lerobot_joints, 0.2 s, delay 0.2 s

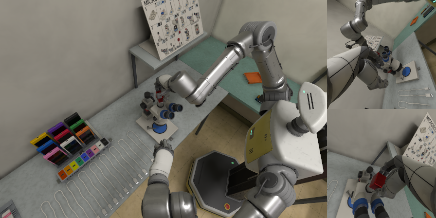R joints 141 28 -115 94 109 -82 123, 641 7 365, 5 -4 -100, 68 -73 6, 45, tips 13 20 134, 26 80 136, 7 81 136, -11 46 60. L joints 37 61 12 117 117 -81 -39, 548 279 339, 37 -40 -84, 6 91 -41, 48, tips 13 -19 134, 25 -83 135, 7 -83 135, -11 -44 71. Torso joints 680. Base. Camera 501 492 995, 13 -54 -83, -94 -34 7
{"right_j1.pos": 140.7, "right_j2.pos": 27.7, "right_j3.pos": -115.0, "right_j4.pos": 93.5, "right_j5.pos": 109.4, "right_j6.pos": -82.1, "right_j7.pos": 122.7, "right_grip.pos": 43, "right_thumb_x.pos": 13.5, "right_thumb_y.pos": 19.6, "right_thumb_z.pos": 134.0, "right_index_x.pos": 26.2, "right_index_y.pos": 80.3, "right_index_z.pos": 135.7, "right_middle_x.pos": 7.4, "right_middle_y.pos": 81.4, "right_middle_z.pos": 135.6, "right_ring_x.pos": -11.1, "right_ring_y.pos": 46.3, "right_ring_z.pos": 60.1, "left_j1.pos": 37.3, "left_j2.pos": 61.5, "left_j3.pos": 12.3, "left_j4.pos": 117.3, "left_j5.pos": 116.8, "left_j6.pos": -81.0, "left_j7.pos": -39.3, "left_grip.pos": 46, "left_thumb_x.pos": 13.4, "left_thumb_y.pos": -19.0, "left_thumb_z.pos": 133.8, "left_index_x.pos": 25.2, "left_index_y.pos": -83.0, "left_index_z.pos": 135.0, "left_middle_x.pos": 6.9, "left_middle_y.pos": -82.6, "left_middle_z.pos": 135.2, "left_ring_x.pos": -10.6, "left_ring_y.pos": -43.6, "left_ring_z.pos": 71.2, "t1.pos": 679.8, "forward.pos": 0.0, "left.pos": 0.0, "turn_left.pos": 0.0}

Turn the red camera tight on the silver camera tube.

{"right_j1.pos": 138.9, "right_j2.pos": 38.3, "right_j3.pos": -113.0, "right_j4.pos": 105.9, "right_j5.pos": 94.9, "right_j6.pos": -66.4, "right_j7.pos": 104.2, "right_grip.pos": 67, "right_thumb_x.pos": 11.9, "right_thumb_y.pos": 7.1, "right_thumb_z.pos": 134.1, "right_index_x.pos": 25.2, "right_index_y.pos": 94.7, "right_index_z.pos": 135.8, "right_middle_x.pos": 6.4, "right_middle_y.pos": 94.1, "right_middle_z.pos": 135.7, "right_ring_x.pos": -11.1, "right_ring_y.pos": 42.7, "right_ring_z.pos": 68.1, "left_j1.pos": 37.3, "left_j2.pos": 61.4, "left_j3.pos": 12.1, "left_j4.pos": 117.2, "left_j5.pos": 116.7, "left_j6.pos": -80.9, "left_j7.pos": -39.4, "left_grip.pos": 46, "left_thumb_x.pos": 13.1, "left_thumb_y.pos": -18.3, "left_thumb_z.pos": 133.8, "left_index_x.pos": 25.2, "left_index_y.pos": -83.0, "left_index_z.pos": 135.0, "left_middle_x.pos": 6.9, "left_middle_y.pos": -81.8, "left_middle_z.pos": 135.1, "left_ring_x.pos": -10.5, "left_ring_y.pos": -43.6, "left_ring_z.pos": 71.3, "t1.pos": 680.2, "forward.pos": 0.1, "left.pos": 0.0, "turn_left.pos": 0.0}
